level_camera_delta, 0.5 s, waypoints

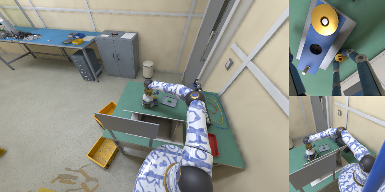R 32 743 549, 0 100 2, -7 2 -100, 94, tips 0 -118 122, 21 11 150, -21 10 150. Base. Head 11 49. Camera 766, 0 75 66, 100 0 0

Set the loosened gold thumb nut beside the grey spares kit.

R500487495500500500484t500500500i494498500m506497500 B500500500
